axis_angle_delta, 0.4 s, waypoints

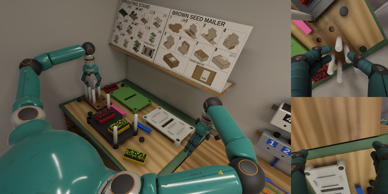R 540 -317 123, 0 1 -100, -94 33 1, 126, tips 0 -75 146, 12 74 147, -12 74 147. L 535 394 176, 0 0 -100, -62 79 0, 31, tips 0 25 145, 12 -24 146, -12 -24 147. Base. Camera -101 -376 768, 71 42 -57, 55 -83 8

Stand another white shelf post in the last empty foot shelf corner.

right position: 0.0 0.0 0.0
left position: -0.1 0.0 -2.4; rotation: 0.39 0.92 0.01 0.5; gripper: 3.2; thumb: 0.0 0.0 0.0; index: 0.0 0.0 0.0; middle: 0.0 -0.1 0.0
base: 0.0 0.0 0.0
